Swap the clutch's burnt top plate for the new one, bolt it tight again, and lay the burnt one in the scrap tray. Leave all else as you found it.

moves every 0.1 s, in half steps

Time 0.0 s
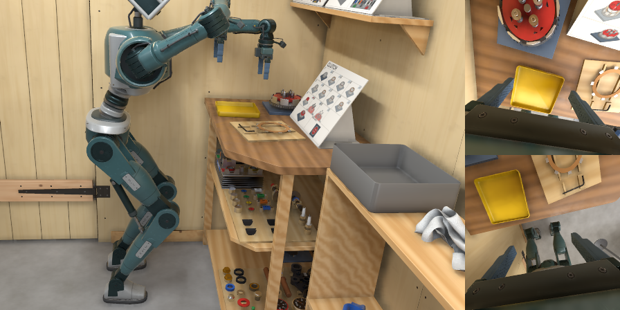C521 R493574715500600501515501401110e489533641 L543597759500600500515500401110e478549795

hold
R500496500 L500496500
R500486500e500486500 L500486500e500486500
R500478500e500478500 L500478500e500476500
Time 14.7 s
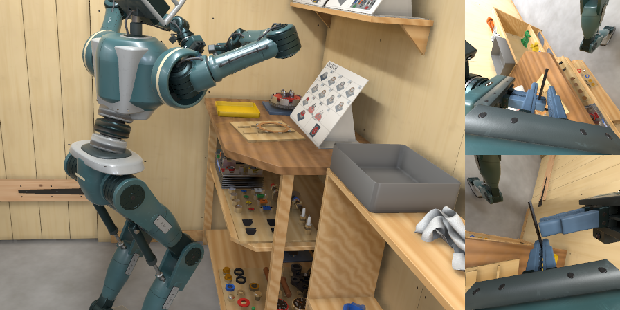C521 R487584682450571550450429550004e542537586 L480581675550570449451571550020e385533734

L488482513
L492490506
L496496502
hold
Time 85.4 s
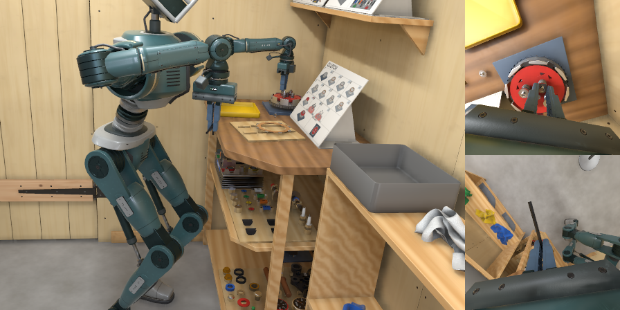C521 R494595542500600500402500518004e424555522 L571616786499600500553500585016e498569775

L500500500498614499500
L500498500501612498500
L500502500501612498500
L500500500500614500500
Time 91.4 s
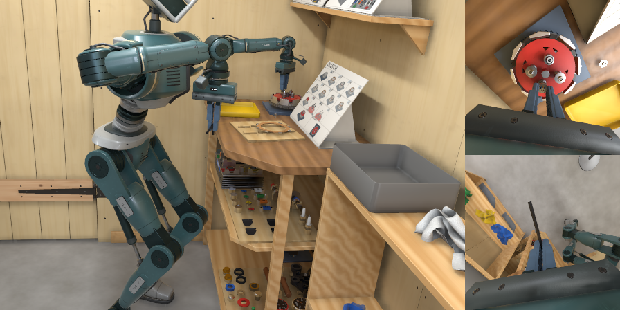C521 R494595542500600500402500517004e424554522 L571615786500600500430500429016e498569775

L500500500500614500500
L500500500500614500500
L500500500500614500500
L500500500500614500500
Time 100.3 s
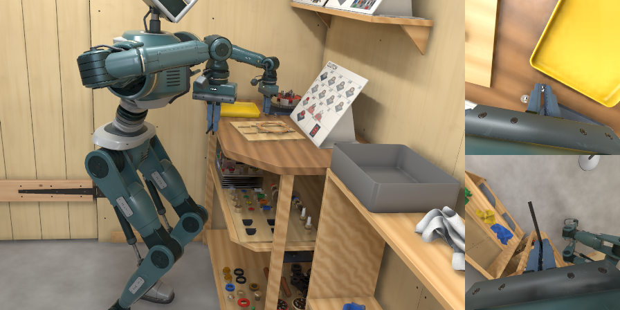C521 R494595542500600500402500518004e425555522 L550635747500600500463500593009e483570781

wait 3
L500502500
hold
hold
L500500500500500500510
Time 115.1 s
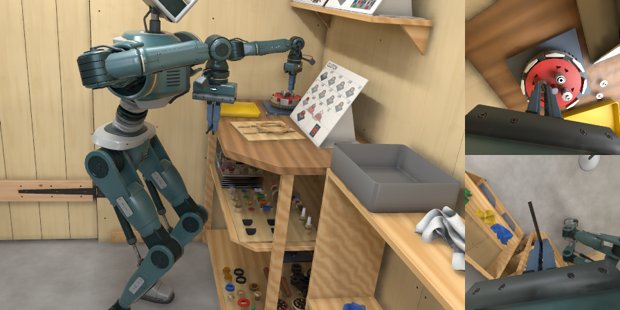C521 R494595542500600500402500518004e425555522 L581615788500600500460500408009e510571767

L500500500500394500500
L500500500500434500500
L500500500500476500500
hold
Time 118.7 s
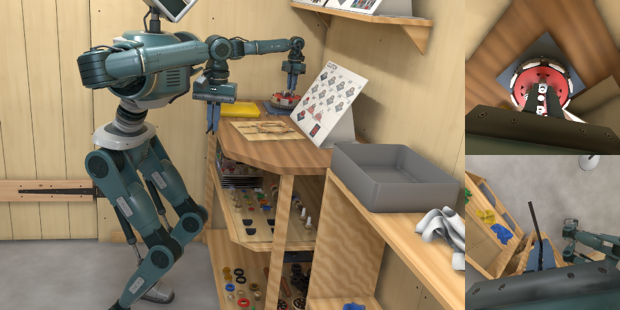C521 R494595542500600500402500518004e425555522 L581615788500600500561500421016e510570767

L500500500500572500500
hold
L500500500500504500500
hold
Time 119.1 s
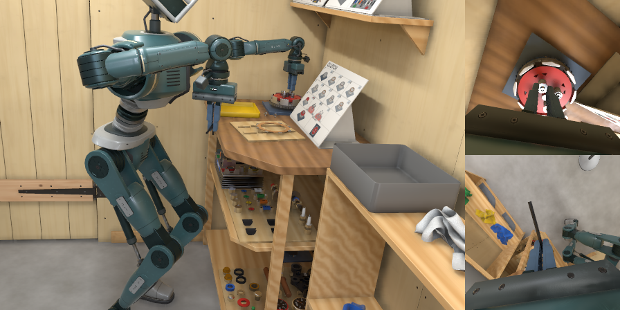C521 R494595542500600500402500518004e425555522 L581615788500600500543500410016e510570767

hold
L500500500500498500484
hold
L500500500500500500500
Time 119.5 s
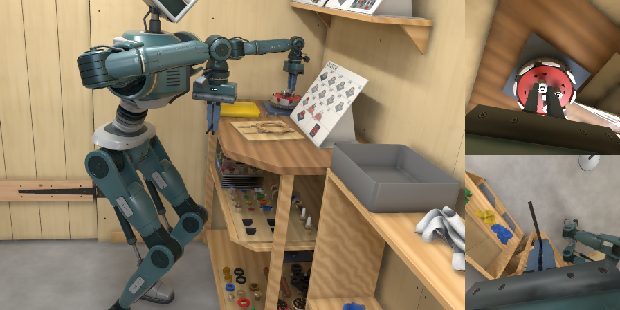C521 R494595542500600500402500518004e425555522 L581615788500600500543500410016e510570767

hold
hold
hold
hold
hold
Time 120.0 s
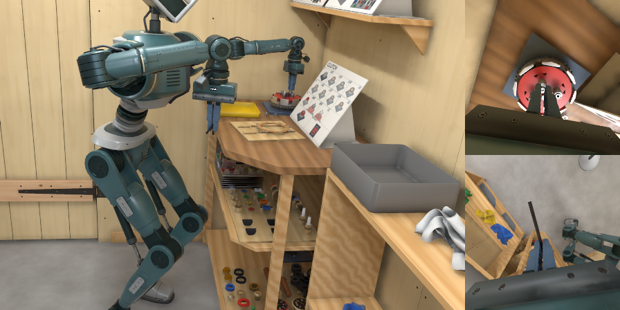C521 R494595542500600500402500518004e425555522 L581615788500600500543500410008e510570767

L500500500500492500500
L500500500500454500500
L500500500500412500500
L500500500500392500500
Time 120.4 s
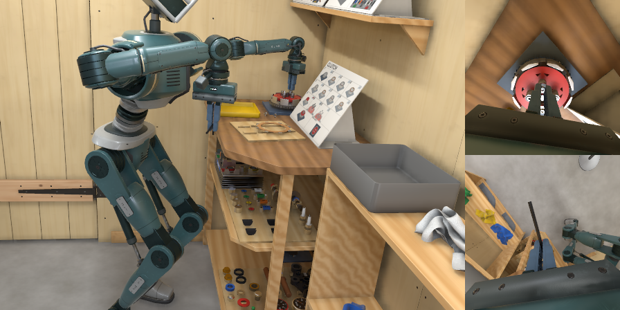C521 R494595542500600500402500518004e425555522 L581615788500600500570500428008e510570767

L500500500500388500500
L500500500500386500500
L500500500500386500500
L500500500500386500500
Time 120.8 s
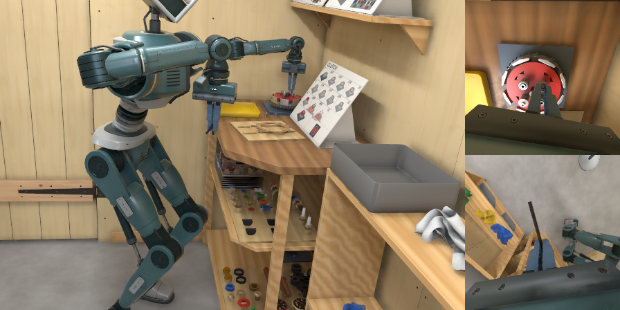C521 R494595542500600500402500518004e425555522 L581615788500600500600500503008e510570767

L500500500500386500500
L500500500499388502500
L500500500499388502500
L500500500500386500500
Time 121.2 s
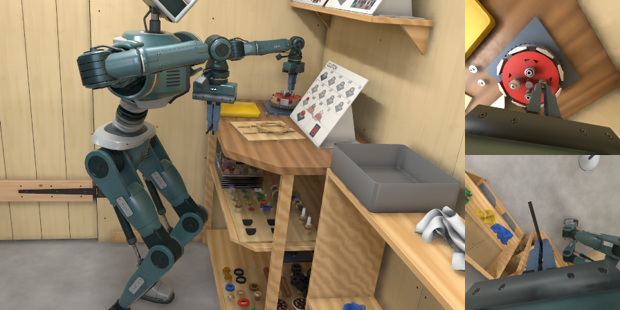C521 R494595542500600500402500518004e425555522 L581615788500600500572500569008e510571767

L500500500500386500500
Re500500500 L500500500500386500500e500494500
L502500501502388501500
L502500501502388501500
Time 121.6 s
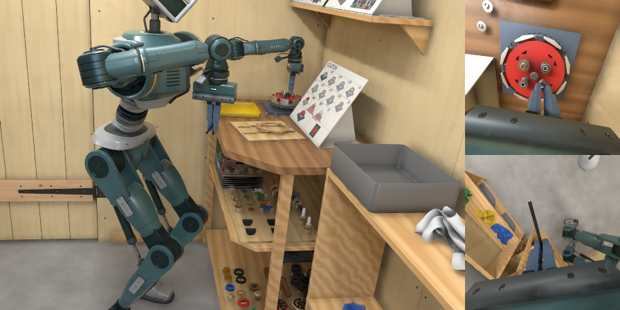C521 R494595542500600500402500518004e425555522 L581615788500600500487500599008e510570767

L502500501500386500500
L502500501500386500500
L502500501500386500500
L502500501500386500500
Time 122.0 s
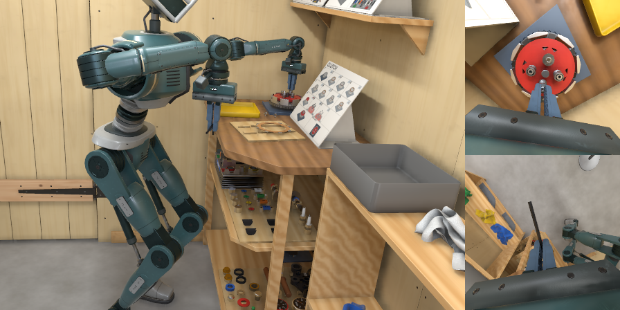C521 R494595542500600500402500518004e425555522 L581615788500600500418500557008e510570767

L502500501500388500500
L500500500500388500500
L500500500502386501500
L500500500500386500500
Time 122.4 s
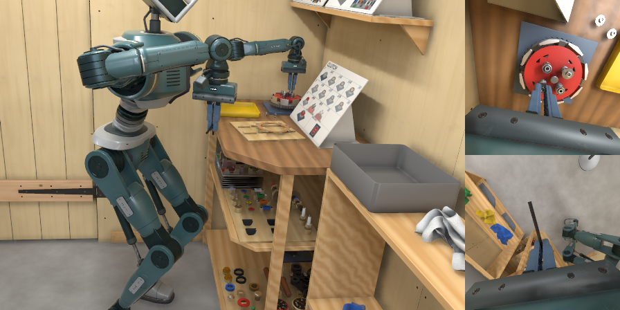C521 R494595542500600500402500518004e425555522 L581615788500600500403500478008e510571767

L500500500500388500500
L499500502500388500500
L500498500499386502500
L500496500499386502500
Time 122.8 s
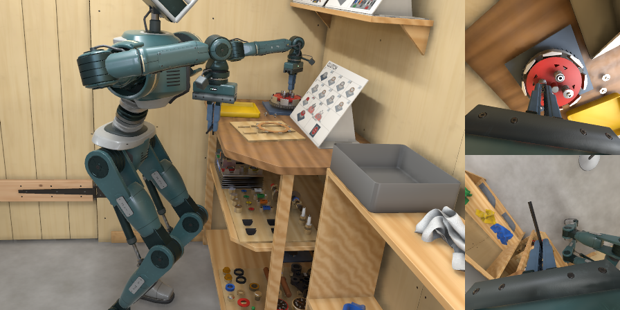C521 R494595542500600500402500518004e425555522 L581615788500600500451500413008e510571767

L500496500500394500500
L500498500500434500500
L500500500500476500500
L500500500500496500500
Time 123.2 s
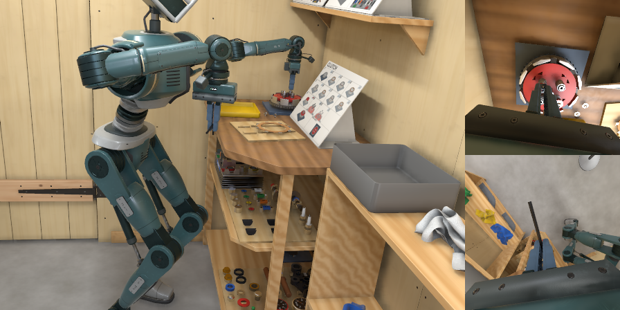C521 R494595542500600500402500518004e425555522 L581614788500600500499500400008e510571766

L500500500
L500498500
L500486500
L498472499500502500500
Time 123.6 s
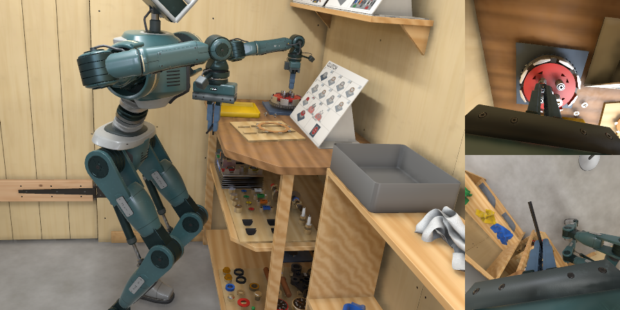C521 R494595542500600500402500518004e425555522 L581613788500600500499500400008e510571766

L491462501500512500500
L482462501500526500500
L468476504500556500500
L456492506500586500500
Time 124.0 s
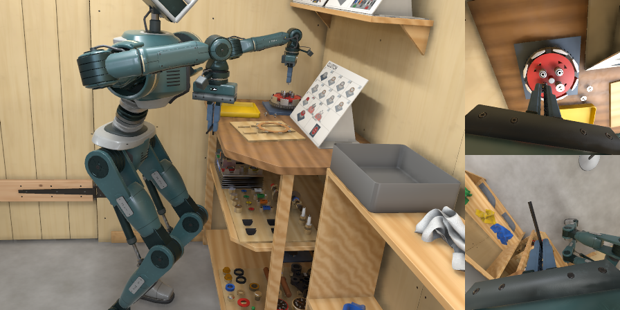C521 R494595542500600500402500518004e425555522 L576606788500600501469501405008e507569769

L448504506500600500500
L446508506500600500500
L444508505499600502500
L444508505497602501500
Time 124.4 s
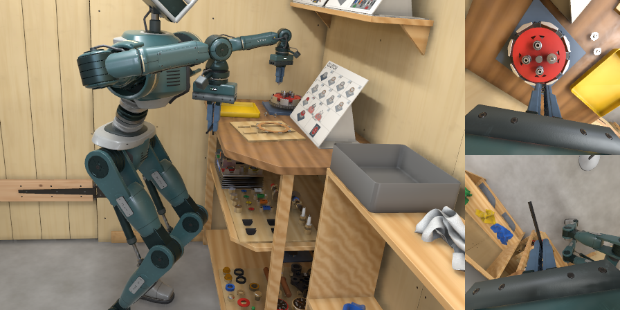C521 R494595542500600500402500518004e425555522 L564608789500600501413500451008e494570777

L446508504497602501500
L448508504500602500500
L450510505500602500500e444494520
L453512504498602499500e448496515
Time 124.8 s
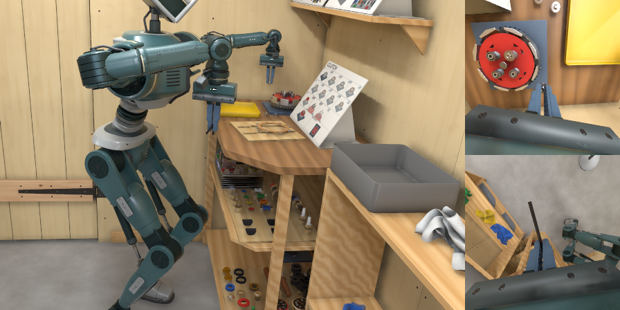C521 R494595542500600500402500518004e425555522 L553610790500600500403500524008e481568782

L457514504498602499500e455500514
L462514504500600500500
L464518504500588500500
L464526504500572500500
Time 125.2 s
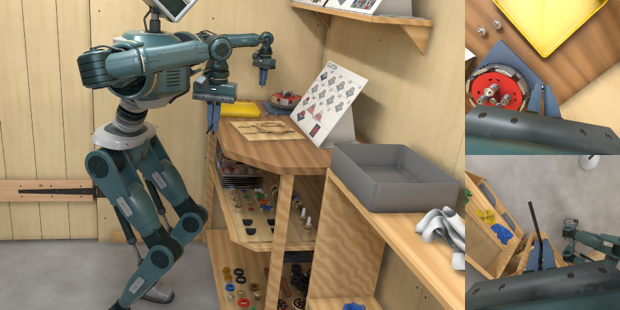C521 R494595542500600500402500518004e425555522 L545613791500600500440500580008e472567784

L466546503500542500500
L471564503
L482572501
L493568501
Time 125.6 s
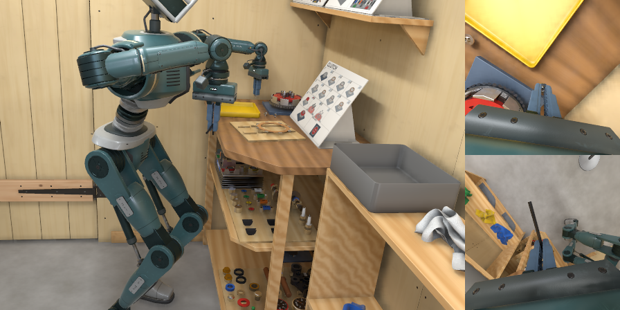C521 R494595542500600500402500518004e425555522 L540627791500600500450500587008e466566785

L500554500
L502540501e506508500
L500528500
L500520500
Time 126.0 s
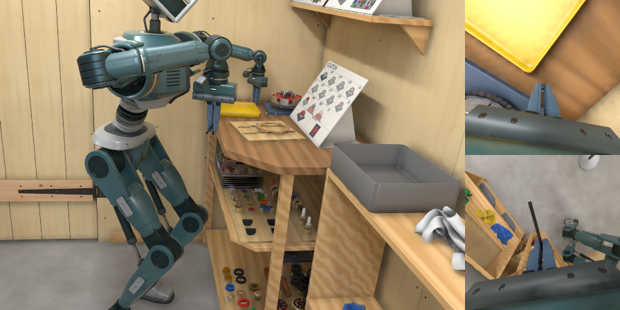C521 R494595542500600500402500518004e425555522 L540634791500600500450500587008e466567785

L500512500
hold
hold
L500502500
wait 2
L500500500500502500510
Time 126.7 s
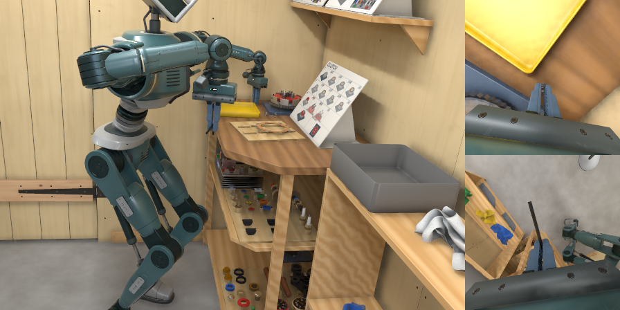C521 R494595542500600500402500518004e425555522 L540635791500600500450500587008e466567785

hold
L500498500
L500494500
L500482500
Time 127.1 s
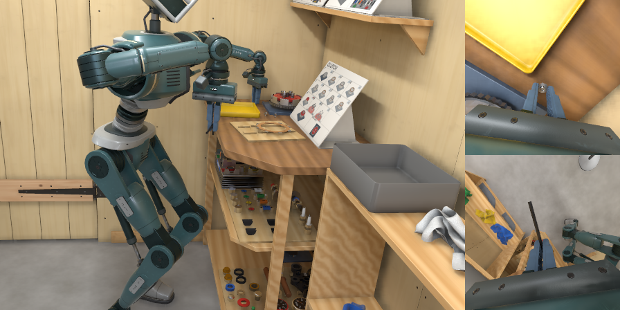C521 R494595542500600500402500518004e425555522 L540635791500600500451500587018e466567785

L500470500
L500450500
L503436499
L510428496
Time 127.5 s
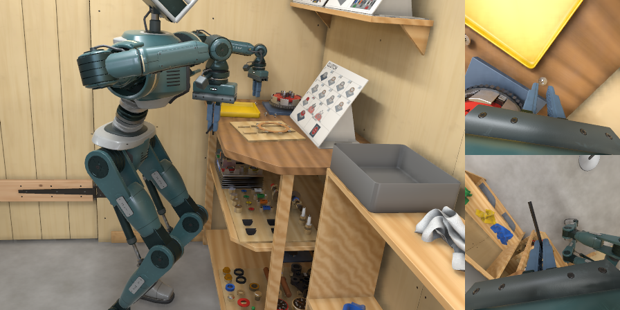C521 R494595542500600500402500518004e425555522 L540625791500600500451500587018e465566785

L521430491500504500500
L524450488500528500500
L524472488500556500500
L524486490500580500500e527512498
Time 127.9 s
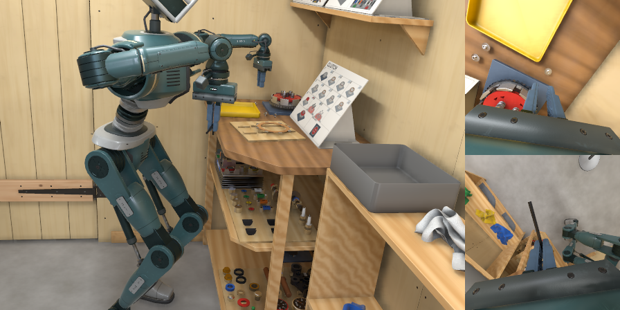C521 R494595542500600500402500518004e425555522 L545614789500600500470500595018e470566784

L524490490500594500500
L524492488500598500500
L522494490500600500500
L524496488500600500500
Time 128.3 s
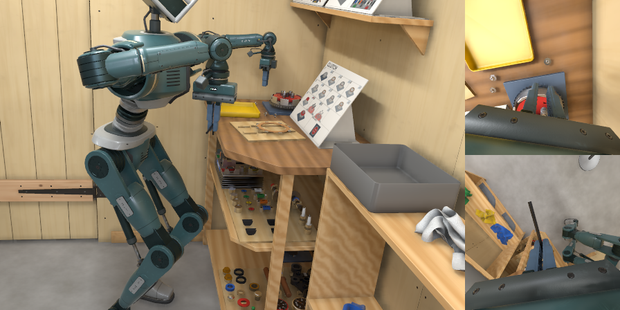C521 R494595542500600500402500518004e425555522 L550612787500600500539500592018e476568783

L527496487500600500500
L530496486500600500500
L531498487501600498500
L531498487501600498500
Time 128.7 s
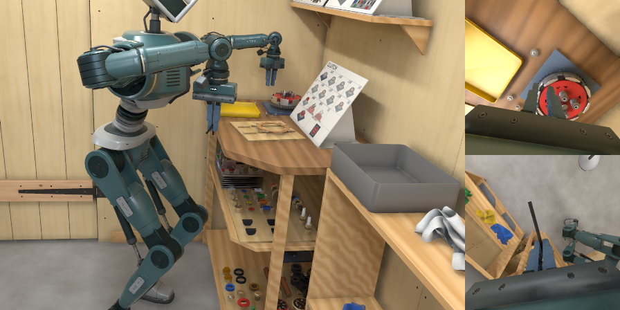C521 R494595542500600500402500518004e425555522 L556611784500600500591500542018e482568782

L532498485500600500500
L533500483500600500500
L533500483500600500500
L532498485500600500500
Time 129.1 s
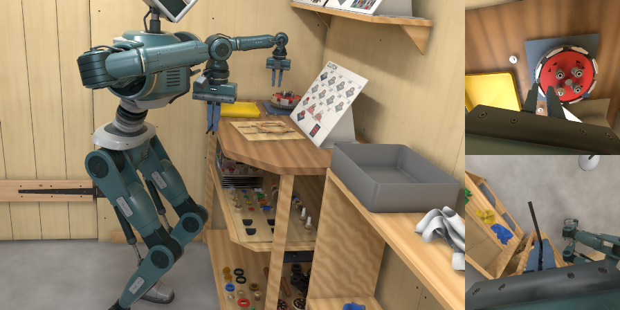C521 R494595542500600500402500518004e425555522 L563611781500600500595500470018e489569779

L532498485500600500500
L534500486500598500500
L532500485500596500500
L527498487498582499500e524496488
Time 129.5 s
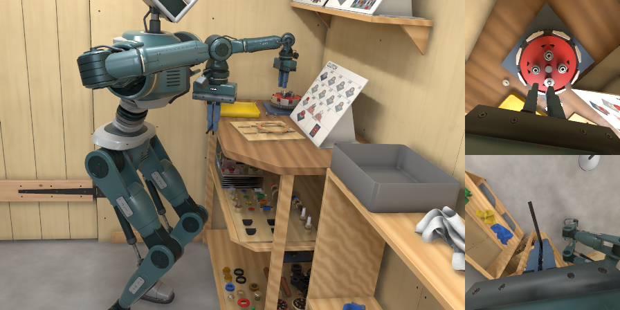C521 R494595542500600500402500518004e425555522 L570611778499600500552500414018e497571776

L519498491501562498500
L510500496501534498500
hold
hold
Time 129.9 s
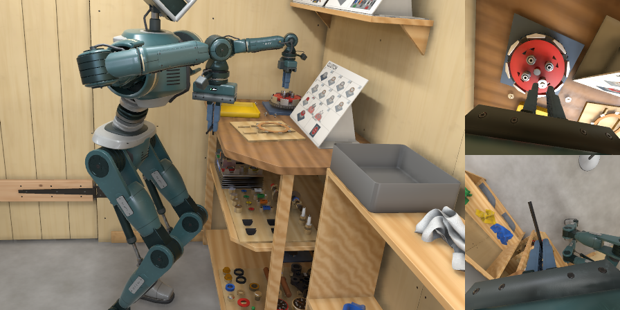C521 R494595542500600500402500518004e424555522 L572611777500600500525500403018e499570774

hold
L499510502500506500500
L499520502500512500500
L500524500500510500500
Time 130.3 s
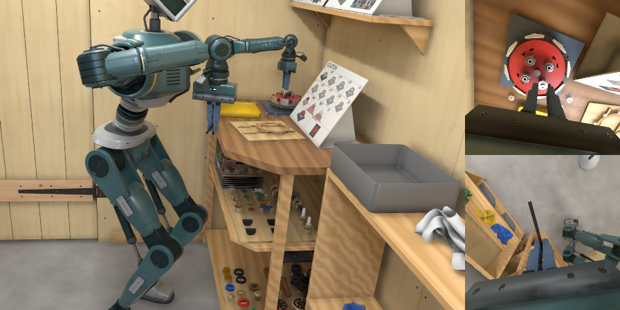C521 R494595542500600500402500518004e424555522 L572613777500600500521500402018e498570775

L500520500
L500512500
hold
hold
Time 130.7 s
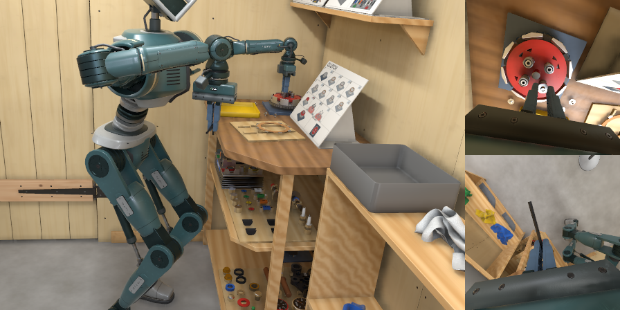C521 R494595542500600500402500518004e424555522 L572616777500600500519500402018e498571775

hold
L500500500500500500482
hold
hold
hold
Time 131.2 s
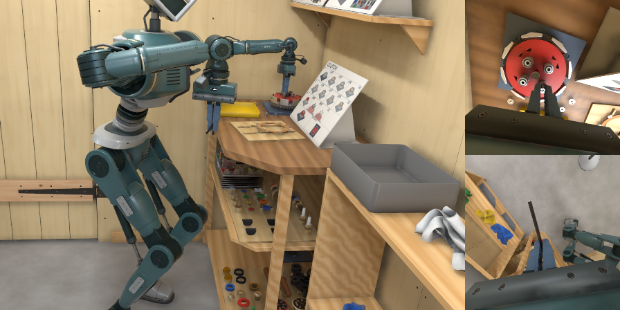C521 R494595542500600500402500518004e424555522 L572616777500600500519500402009e498571775

L499500502500472500500
L501500503500426500500
L502500501500392500500
L500500500500378500500
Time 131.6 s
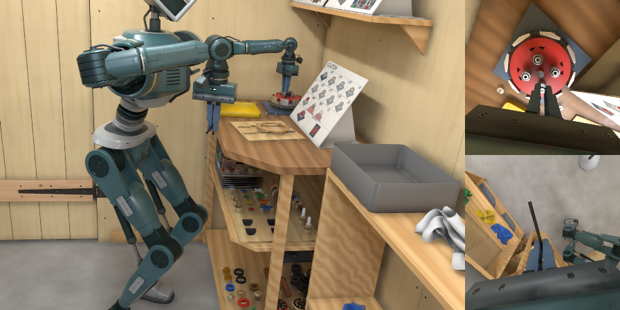C521 R494595542500600500402500518004e424555522 L573616777500600500560500420009e498571775

L500500500499378502500
L500500500499378502500
L500502500500378500500
L500502500500378500500
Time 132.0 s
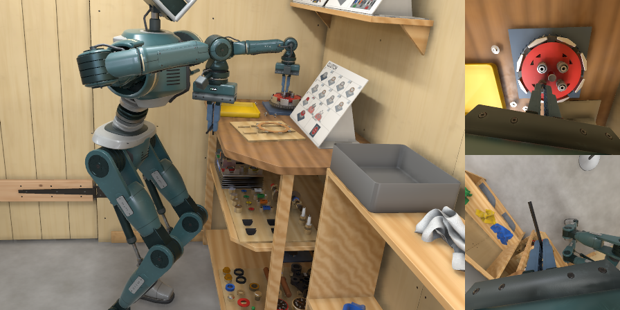C521 R494595542500600500402500518004e425555522 L572616777500600500600500497008e498571775

L501502498500376500500
L503502499500376500500
L503502499500378500500
L503502499500378500500
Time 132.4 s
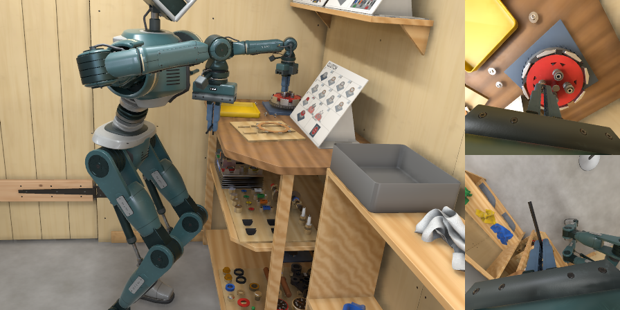C521 R494595542500600500402500518004e424555522 L572616777500600500564500577008e498571775

L503502499500378500500
Re499500502 L504502502500378500500e500494500
L504502502500378500500
L504502502502378501500
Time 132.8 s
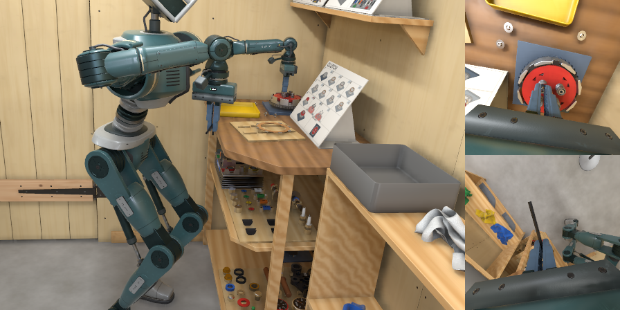C521 R494595542500600500402500518004e424555522 L572616776500600500480500598008e498571775

L504502502502378501500
L504502502500378500500
L503502503501378498500
L503502503502378501500
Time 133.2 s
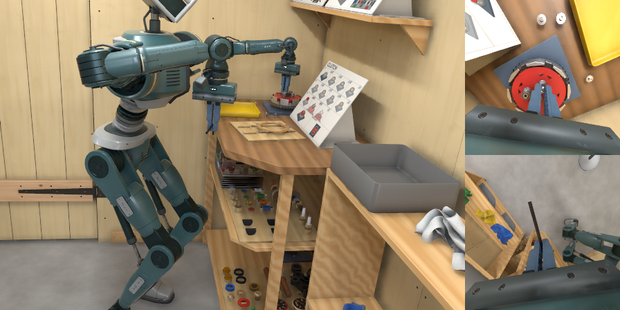C521 R494595542500600500402500518004e424555522 L572616776500600500411500546008e498571775

L503502503502378501500
L503502503502378501500
L502502505502378501500
L500502504502378501500
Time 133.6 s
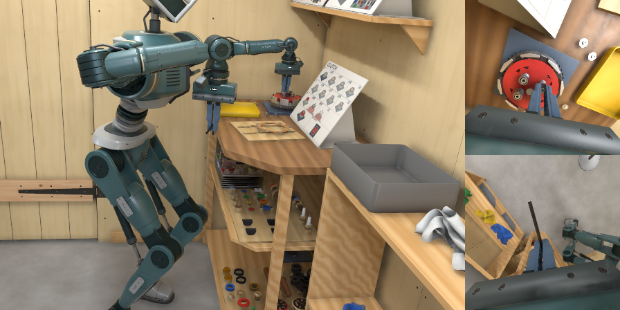C521 R494595542500600500402500518004e424555522 L572615776500600500409500460008e499572774

L500502504502378501500
L500502504500378500500
L498502504500404500500
L499502502502452501500
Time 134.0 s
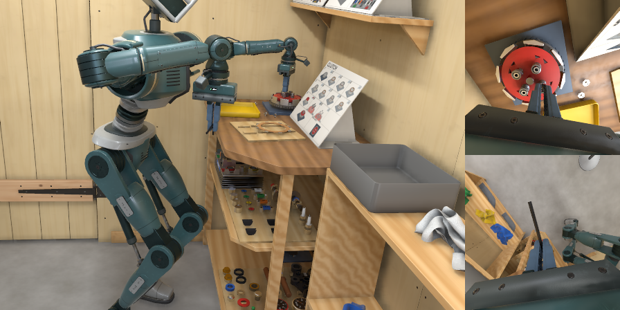C521 R494595542500600500402500518004e424555522 L573615776500600500468500405008e498572775

L499502502502486501500
hold
hold
L499502502500500500510
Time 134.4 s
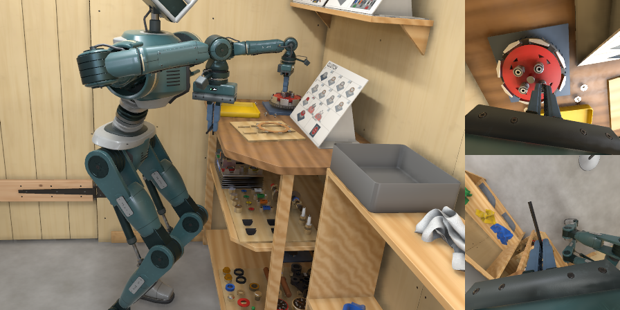C521 R494595542500600500402500518004e424555522 L573615776500600500474500404008e499572775

L499502502500500500508
hold
hold
L500498500500528500500e499492502
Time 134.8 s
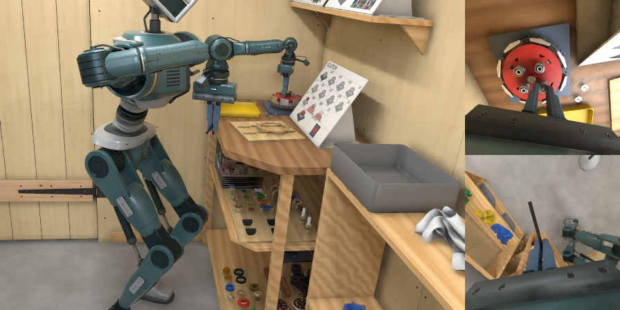C521 R494595542500600500402500518004e424555522 L572616777500600500472500404016e498572775

Re498502499 L500498500500574500500
L500500500500608500500
L500502500500620500500
L500500500500622500500
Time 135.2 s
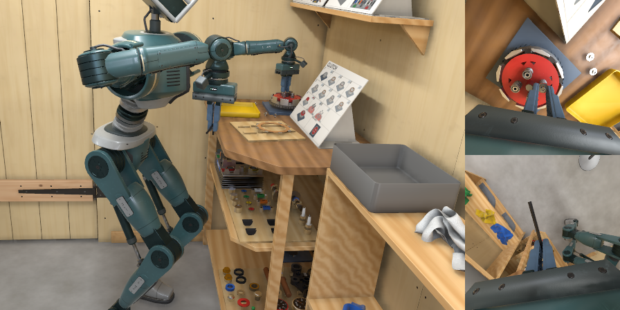C521 R494595542500600500402500518004e424555522 L572616777500600500412500452016e498572775

L500500500500622500500
L501500498500622500500e499494502
L501500498498622499500
L500498500498622499500
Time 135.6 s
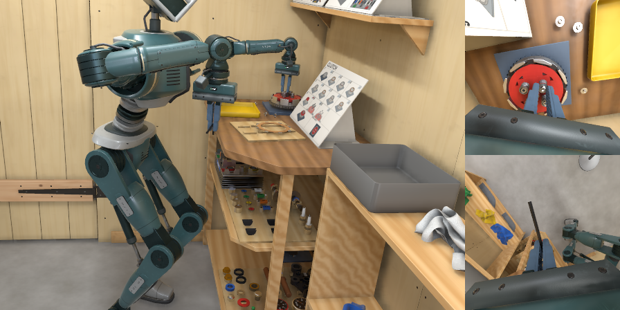C521 R494595542500600500402500518004e424554522 L573616777500600500408500538016e498571775

L499500502500622500500
L500500500501622498500
L500500500501622498500
L500500500500622500500
